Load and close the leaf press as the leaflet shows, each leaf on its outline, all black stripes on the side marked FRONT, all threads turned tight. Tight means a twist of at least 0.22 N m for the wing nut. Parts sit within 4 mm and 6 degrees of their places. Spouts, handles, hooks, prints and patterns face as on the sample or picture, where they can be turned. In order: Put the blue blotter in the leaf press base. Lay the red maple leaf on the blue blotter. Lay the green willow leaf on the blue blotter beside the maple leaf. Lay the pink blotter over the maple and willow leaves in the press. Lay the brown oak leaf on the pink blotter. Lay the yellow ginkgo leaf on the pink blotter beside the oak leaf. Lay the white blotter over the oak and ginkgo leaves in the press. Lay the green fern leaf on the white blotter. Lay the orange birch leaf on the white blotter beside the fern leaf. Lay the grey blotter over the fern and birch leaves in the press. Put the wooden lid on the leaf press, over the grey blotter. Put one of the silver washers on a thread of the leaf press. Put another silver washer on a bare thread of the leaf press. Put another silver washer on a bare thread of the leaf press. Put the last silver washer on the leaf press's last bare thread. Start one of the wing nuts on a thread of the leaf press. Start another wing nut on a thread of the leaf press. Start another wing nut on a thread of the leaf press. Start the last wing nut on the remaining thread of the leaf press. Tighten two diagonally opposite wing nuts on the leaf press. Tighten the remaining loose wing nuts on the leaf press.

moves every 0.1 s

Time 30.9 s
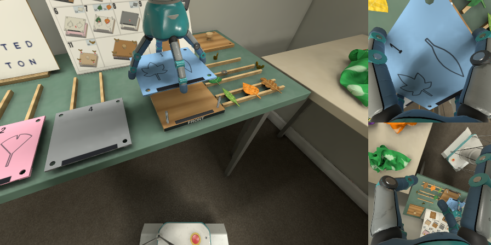C550 R598455296500600500400500499051t500466621i594500611m500530618r406500611e639433244 L493544330500600500592500539126t500584616i585500616m500415616r416500616e429469303 E500550

Ri503500497m500510502r497500497 L521518495
L508519498
Ri503500497r497500497 L502514499
L500508499
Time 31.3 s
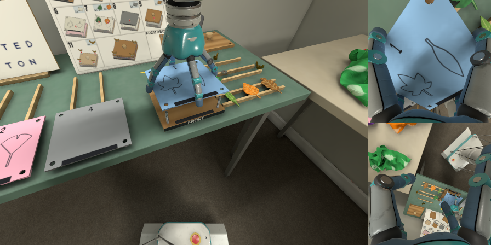C550 R598455296500600500400500499065t500461620i594500611m500539620r406500611e639433244 L499551329500600500592500539126t500584616i585500616m500415616r416500616e435475302 E500550

L500503500i495500502r504500502
L500501499
hold
hold
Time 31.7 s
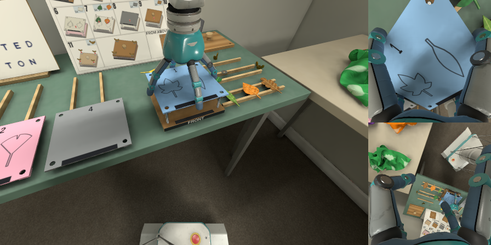C550 R598455296500600500400500499066t500460620i594500610m500539620r406500610e639433244 L499553329500600500592500538126t500584616i584500616m500415616r415500615e436476302 E500550

hold
hold
hold
R500497498
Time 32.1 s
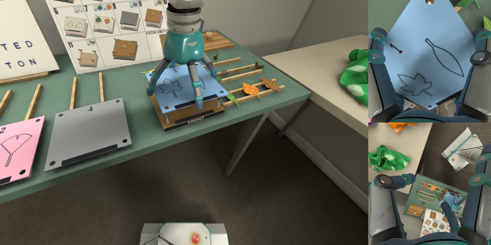C550 R598455296500600500400500499066t500460620i594500610m500539620r406500610e639433244 L499553329500600500592500538126t500584616i584500616m500415616r415500615e436476302 E500550

hold
hold
hold
L499499499
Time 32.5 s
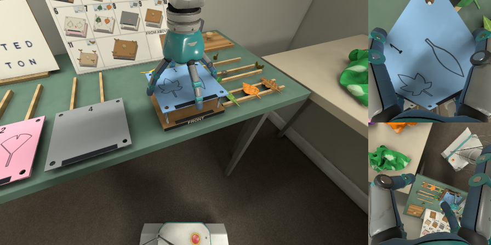C550 R598455296500600500400500499066t500460620i594500610m500539620r406500610e639433244 L499553329500600500592500538126t500584616i584500616m500415616r415500615e436476302 E500550

hold
L499500498
L499501498
L499502499
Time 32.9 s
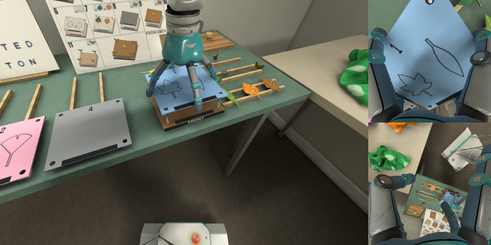C550 R598455296500600500400500499066t500460620i594500610m500539620r406500610e639433244 L498554329500600500592500538126t500584616i584500616m500415616r415500615e435476302 E500550

L500503500
L500504499
L500504499
L500504499
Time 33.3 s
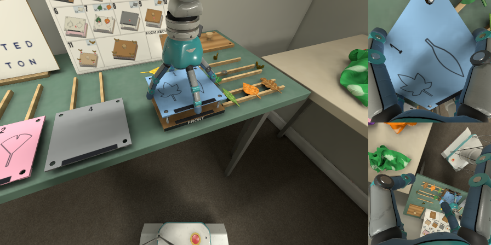C550 R598455296500600500400500499066t500460620i594500610m500539620r406500610e639433244 L498556329500600500592500539126t500584616i584500616m500415616r415500615e436477302 E500550

L500505499
L500505499
L500504499
L500504500
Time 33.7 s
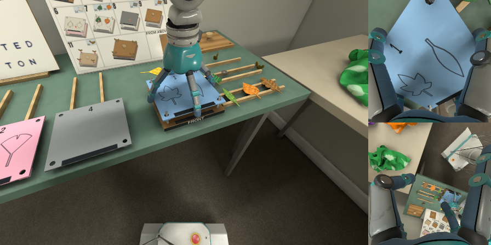C550 R598455296500600500400500499066t500460620i594500610m500539620r406500610e639433244 L498559329500600500592500538126t500584616i584500616m500415616r415500615e436479301 E500550

L500504500
L500504499
L500504499
L500505499
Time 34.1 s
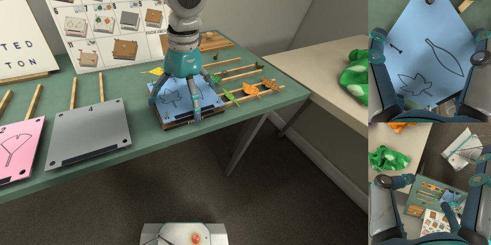C550 R598455296500600500400500499066t500460620i594500610m500539620r406500610e639433244 L498561329500600500592500538126t500584616i584500616m500415616r415500615e437480301 E500550

L500505499
L500504499
L500504499
L500503500
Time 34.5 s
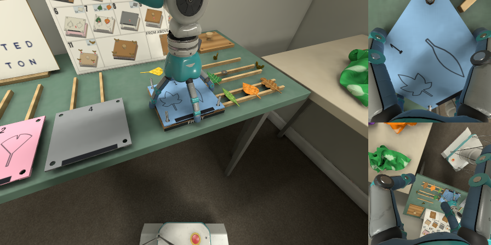C550 R598455296500600500400500499066t500460620i594500610m500539620r406500610e639433244 L498564329500600500592500539126t500585615i584500616m500415616r415500615e437482301 E500550

L500498500
hold
hold
hold
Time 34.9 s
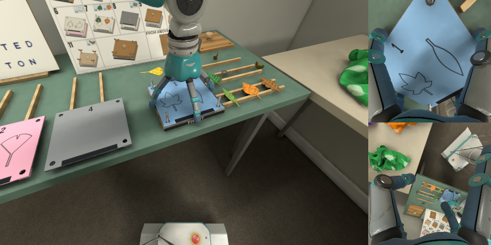C550 R598455296500600500400500499066t500460620i594500610m500539620r406500610e639433244 L498563329500600500592500538126t500584615i584500616m500415616r415500615e437482301 E500550

hold
hold
Li498500501m500502501r504500502
Lt500499500i499500500m500501500r501500500
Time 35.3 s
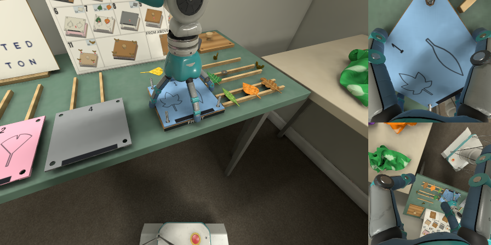C550 R598455296500600500400500499066t500460620i594500610m500539620r406500610e639433244 L498563329500600500592500538126t500584615i584500616m500415616r415500615e437482301 E500550

Lt500501499i501500499m500499499r499500499
Lt500503498i503500498m500498498r497500498
Lt500504498i504500498m500496498r496500498
Lt500503498m500497498r497500498
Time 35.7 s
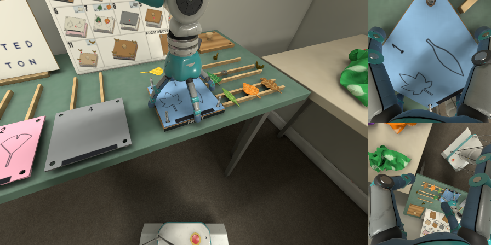C550 R598455296500600500400500499066t500460620i594500610m500539620r406500610e639433244 L498563329500600500592500538126t500587614i586500614m500413614r412500613e437482301 E500550

Li503500498m500496497
Lt500501499m500498498
Lt500501499i502500498
Lt500502499r499500500
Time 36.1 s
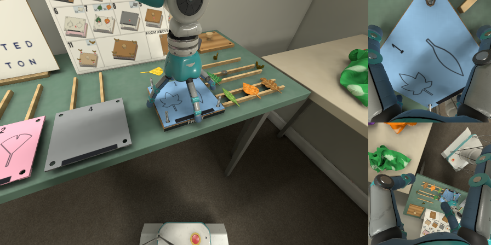C550 R598455296500600500400500499066t500460620i594500610m500539620r406500610e639433244 L498563329500600500592500538126t500589612i589500613m500410612r411500612e437482301 E500550

hold
hold
E503500
E521500
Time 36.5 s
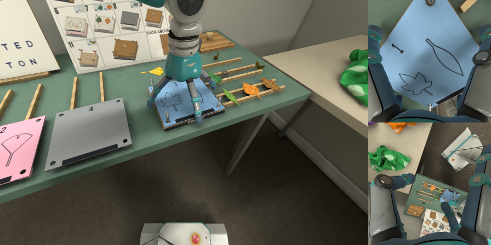C550 R599455295500600500400500500066t500460620i594500610m500539620r406500610e639433243 L499563329500600500593500538126t500590611i589500612m500410612r410500612e438482301 E500550

E550500
E578500
E589500
E576500
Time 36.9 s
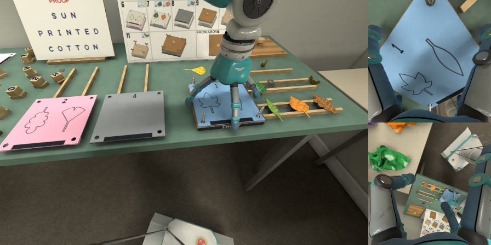C550 R613455262500600500405500531066t500460620i594500610m500539620r406500610e635433200 L528563324500600500600500508126t500590611i589500612m500410612r410500612e461482316 E518550

E548500
hold
hold
hold
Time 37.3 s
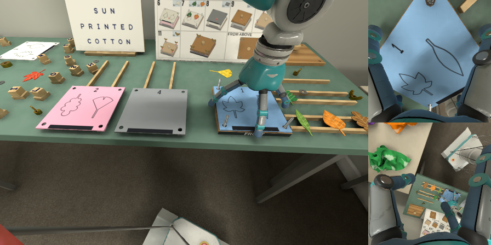C550 R615455248500600500409500542066t500460620i594500610m500539620r406500610e630433184 L539563320500600500600500496126t500590611i589500612m500410612r410500612e471482320 E525550

hold
hold
hold
L499490499
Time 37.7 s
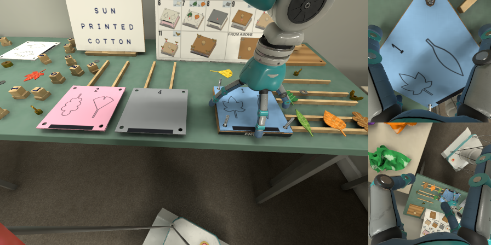C550 R615455248500600500409500542066t500460620i594500610m500539620r406500610e630433184 L539563320500600500600500496126t500590611i589500612m500410612r410500612e471482320 E525550

L499481499
L500474500
L500471500
L500474500
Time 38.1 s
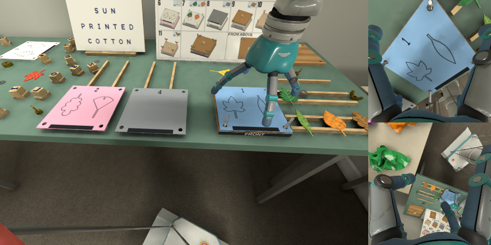C550 R615455248500600500409500542066t500460620i594500610m500539620r406500610e630433184 L539552320500600501600500496126t500590611i589500612m500410612r410500612e470476323 E525550

L499481499
L499490499
hold
hold
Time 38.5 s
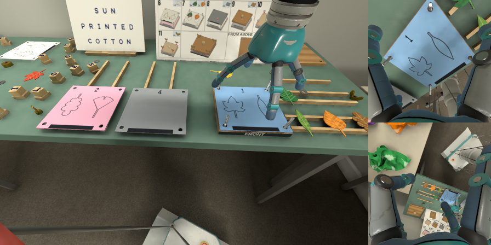C550 R615455248500600500409500542066t500460620i594500610m500539620r406500610e630433184 L538549320500600500600500496126t500590611i589500612m500410612r410500612e469473324 E525550

L500498499
L500498499t500497502i502500499m500502502r499500499
Lt500492506i504500498m500508506r497500498
Lt500486510i506500497m500514510r496500498
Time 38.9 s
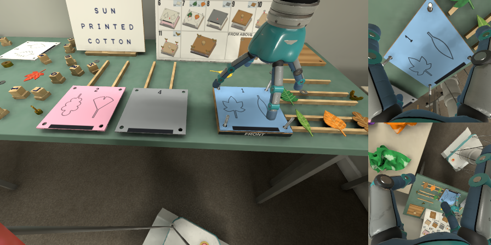C550 R615455248500600500409500542066t500460620i594500610m500539620r406500610e630433184 L539549320500600500600500496126t500586615i591500611m500413615r408500611e469473324 E525550

Lt500485510i503500500m500516510r498500499
Li504500498r496500498
Li501500499r498500499
Li501500499
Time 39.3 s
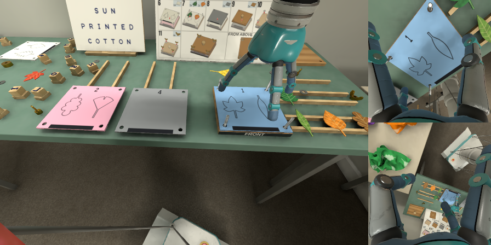C550 R615455248500600500409500542066t500460620i594500610m500539620r406500610e630433184 L539549320500600500600500496126t500573623i595500609m500426623r404500608e469473324 E525550

hold
Rt500503498i502500498m500496496r498500498 L499498500t500496500m500505501
Rt500509494m500488491 L494494501500497500500t500488500m500513500
Rt500513491 L487490503500494500500
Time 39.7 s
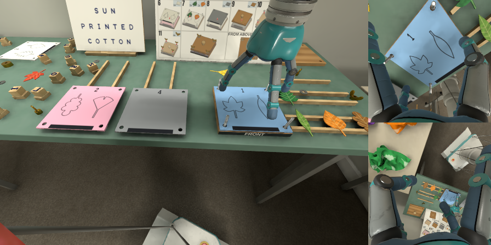C550 R615455248500600500409500542053t500466617i594500611m500532615r406500611e630433184 L537547321500600500600500499117t500565624i596500608m500435624r404500609e468472324 E525550

Rt500510493m500489494 L475491507500488500500t500490499m500510499
Rm500491498 L464494510500482500500t500493499m500510499
Rt500502499m500494499 L455497513500477500500t500494500m500512500
Rt500502500 L449499515499475500500t500495500m500512500
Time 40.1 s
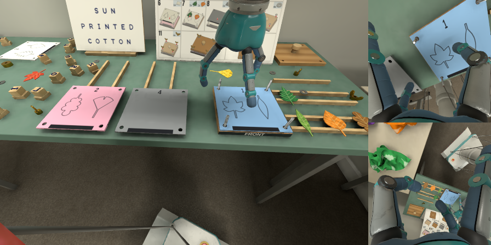C550 R615455248500600500409500542036t500474611i594500611m500523611r406500611e630433184 L521546326500600500596500527095t500556623i596500608m500448623r404500609e454469330 E525550

Rt500505500 L448500515499474500500t500494500m500513499
Rt500502498i502500498m500492496r498500498 L447499515500473500500t500493500m500512496
Rt500503500i503500498m500499500r497500498 L447499515500474501500t500492500m500512492
Rt500503498i502500498m500494497r498500498 L448499515500474501500t500492500m500514489
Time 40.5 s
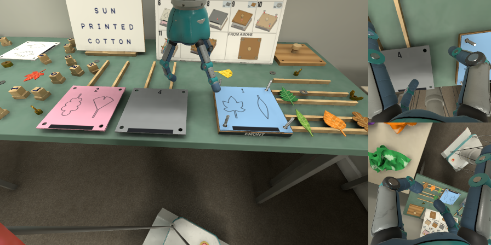C550 R615455248500600500409500542029t500477611i594500610m500519610r406500610e630433184 L498546332500600500578500562072t500548623i596500608m500463618r404500609e432467334 E525550

Rt500501501i503500497m500503502r497500497 L448499515500473500500t500492498m500512491
L448498515500474500500t500492496m500511495
Ri501500499r499500499 L448498515500474500500t500490493m500511499e456491491
L448499514500474500500t500488490m500512500e456489488
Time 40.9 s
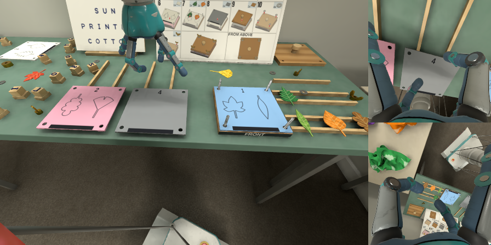C550 R615455248500600500409500542030t500478611i596500608m500521611r404500608e630433184 L475546339500600500548500588047t500537618i596500608m500476612r404500609e411464331 E525550

L448499514500474500500t500488492m500512500
L448499515500474501500t500491494m500506499
L448498515500474501500t500493498m500505499
L448498515500474500500t500495499
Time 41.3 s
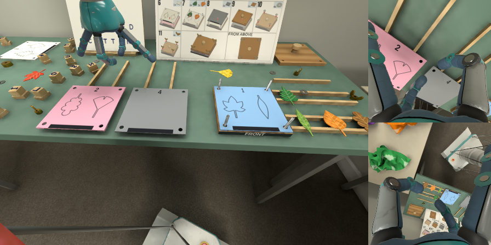C550 R615455248500600500409500542030t500478611i596500608m500521611r404500608e630432184 L455546345500600500515500599029t500526611i596500608m500484611r404500609e394460323 E525550

L448498516500474500500t500495500m500502500
L448499515500474500500t500493500
L448499515500474500500
L447499515500474500500t500495500e480490482
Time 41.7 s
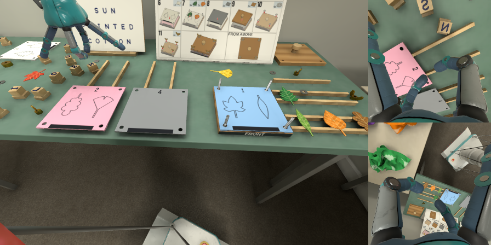C550 R615455248500600500409500542030t500478611i596500608m500521611r404500608e630433184 L430546352500600500471500596019t500518611i596500608m500486611r404500609e381456314 E525550

L448498515500474500500t500495500e484489484
L449498515500474500500t500500499m500502499
L448499515500473500500t500499499i497500503m500503498r501500501
L447499515500474501500i500500501m500501499r500500499
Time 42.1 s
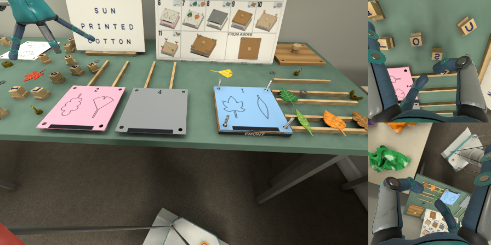C550 R615455248500600500409500542030t500478611i596500608m500521611r404500608e630433184 L408546359500600499436501577015t500516610i596500609m500488610r404500609e375453308 E525550

L448498515501474501500t500497500i497500502m500502499r501500501
L448499515501474500500t500498500r502500502
L449503515500475500500i498500502r502500502
L452509514500476500500t500499501i503500497m500498502r498500498
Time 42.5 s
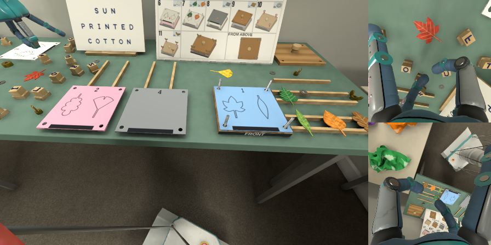C550 R615455248500600500409500542030t500478611i596500608m500521611r404500608e630433184 L385547366500600500412500547012t500514610i591500613m500489610r407500611e372454305 E525550

L466520510500483500500i504500497
L480529505500490501500r497500497
L491528502i503500497m500499500r497500497
L498520500i503500497
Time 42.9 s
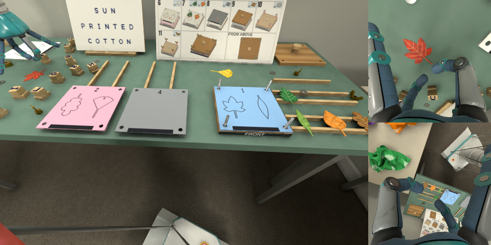C550 R615455248500600500409500542030t500478611i596500608m500521611r404500608e630433184 L377557368500600499406500534013t500513611i593500611m500487611r406500611e375462309 E525550

L500511500501500500500i503500497
L500506499
Li503500497
hold
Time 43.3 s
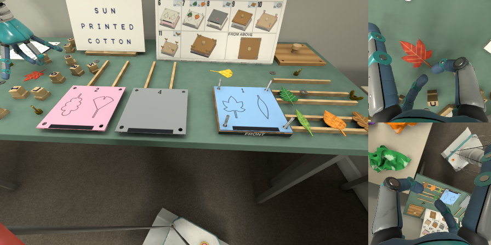C550 R615455248500600500409500542030t500478611i596500608m500521611r404500608e630433184 L378561368500600500406500534013t500513611i592500612m500487611r406500611e375464309 E525550

L500499500i503500497
Li505500495
hold
L500499499
L500500499i503500497
L501506499i503500497
L503512500
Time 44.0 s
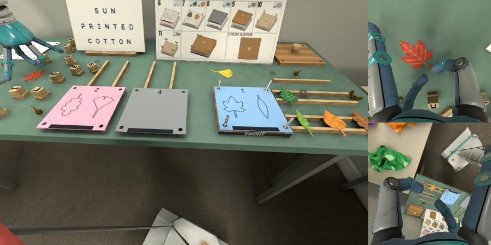C550 R615455248500600500409500542030t500478611i596500608m500521611r404500608e630433184 L378563368500600500406500534013t500513611i593500612m500487611r406500611e376465310 E525550

L502513500
L500511500
L500505500
hold
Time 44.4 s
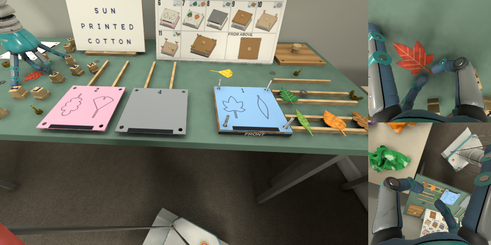C550 R615455248500600500409500542030t500478611i596500608m500521611r404500608e630433184 L378567368500600500406500534013t500513611i594500611m500487611r406500611e377468311 E525550

Li505500496
Li505500495
Li504500496
L500500499
Lt500496500i502500498m500504500
Lt500495500m500505500
Lt500495500
Lt500495500m500505500
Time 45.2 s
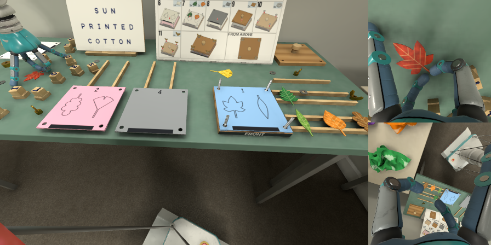C550 R615455248500600500409500542030t500478611i596500608m500521611r404500608e630433184 L378567368500600500406500534005t500509611i594500611m500491611r406500611e377468311 E525550

L500500500t500495500m500505500
Lt500495500
Lt500498500
Lt500498498i501500499m500503497r498500498
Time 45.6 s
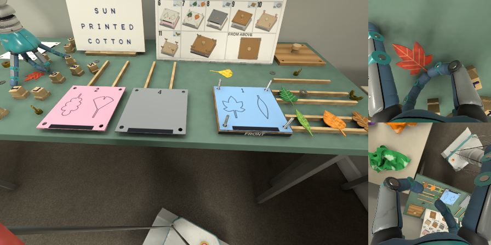C550 R615455248500600500409500542030t500478611i596500608m500521611r404500608e630433184 L378567368500600500406500534000t500505611i593500611m500493611r407500611e377468311 E525550

L500501499i499500501m500504496r501500501
Lt500497497i497500502m500505496r502500502
Lt500497498i497500503m500505497r503500502
Li496500503r503500502
Li495500504r503500503
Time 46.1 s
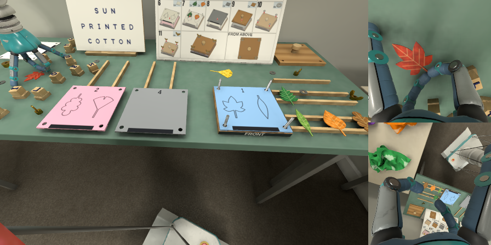C550 R615455248500600500409500542030t500478611i596500608m500521611r404500608e630433184 L378567368500600500406500534000t500505611i593500611m500494611r408500612e377468311 E525550

Lr505500504
hold
L500500500r503500502
hold
hold
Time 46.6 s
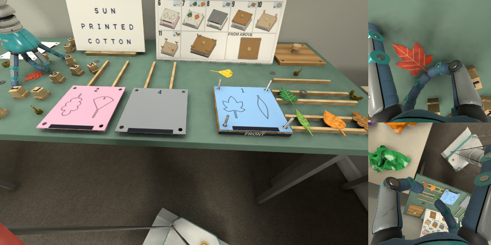C550 R615455248500600500409500542030t500478611i596500608m500521611r404500608e630433184 L378567368500600500406500534000t500505611i592500612m500494611r410500614e377468311 E525550

L499492499
L500483499
L501471499
L505461498500502500500
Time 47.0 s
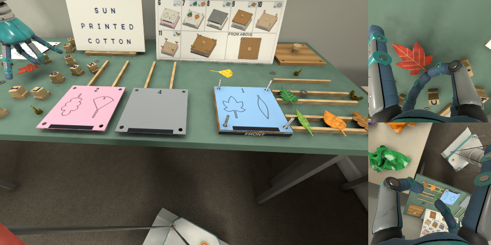C550 R615455248500600500409500542030t500478611i596500608m500521611r404500608e630433184 L379559368500600500406500535000t500505611i588500615m500494611r414500617e375464309 E525550

L515456494499508500500
L528458489499516500500
L542471484499523500500
L553485480499528500500
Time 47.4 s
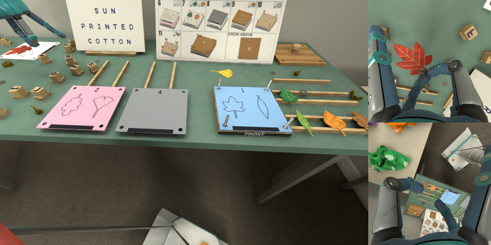C550 R615455248500600500409500542030t500478611i596500608m500521611r404500608e630433184 L390545364500600500416500554000t500505611i588500615m500494611r415500617e372453305 E525550

L557495478499530500500
L557498478499531500500
L557499479500531500500
L557499478500531500500e515503516
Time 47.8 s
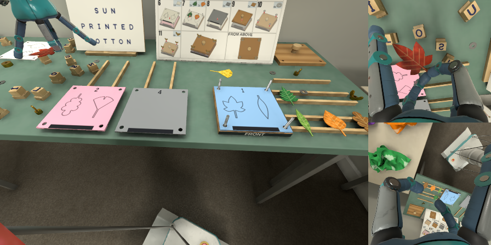C550 R615455248500600500409500542030t500478611i596500608m500521611r404500608e630432184 L418543353499600500454500589000t500505611i588500615m500494611r415500617e374453307 E525550

L558500478499531500500
L557499479499530500500
L557499478499530500500
L557499478500531500500
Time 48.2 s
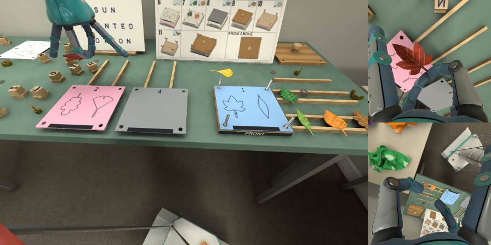C550 R615454248500600500409500542030t500478611i596500608m500521611r404500608e630432184 L443543344498600500498500600000t500505611i588500615m500494611r415500617e383456316 E525550

L557500478500531500500
L558499478500531500500
L557499478500530500500e544510523
L557499478500531500500e548508521
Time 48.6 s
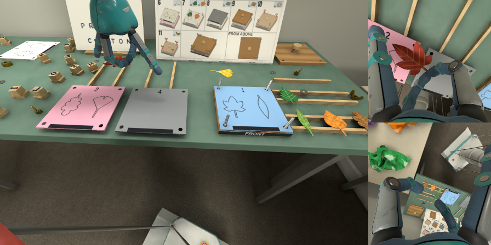C550 R615455248500600500409500542030t500478611i596500608m500521611r404500608e630433184 L468543335497600501544500590000t500505611i588500615m500494611r415500617e400461326 E525550

L556499478500531500500
L557499478500530500500
L557498478501530500500
L557498477501531500500
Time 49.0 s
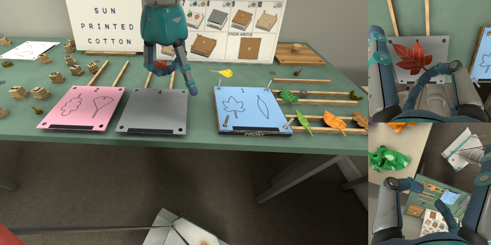C550 R615455248500600500409500542030t500478611i596500608m500521611r404500608e630433184 L489544327498600502576500565000t500505611i588500615m500494611r415500617e423465333 E525550

L557499478500531500500
L557499478500531500500e557503497
L556498478501530499500
L554501478501529499500
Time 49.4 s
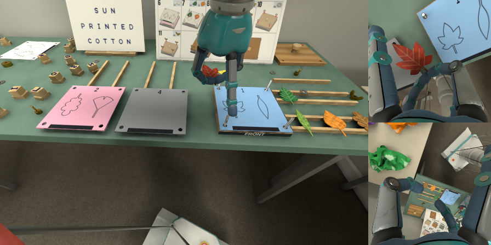C550 R615455248500600500409500542030t500478611i596500608m500521611r404500608e630432184 L514543317499600504597500524000t500505611i588500615m500494611r415500617e448467332 E525550

L545512482500525500500
L533523487500519500500
L517528493500510500500
L505525497
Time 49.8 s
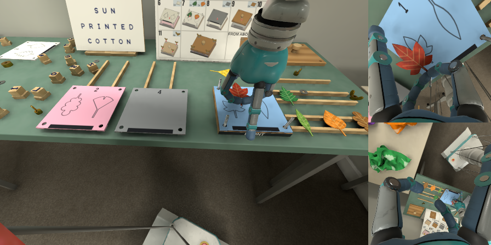C550 R615455248500600500409500542030t500478611i596500608m500521611r404500608e630432184 L529552312499600504600501496000t500505611i588500615m500494611r415500617e463474326 E525550

L500517499
L499509500
L500503500
L499501499
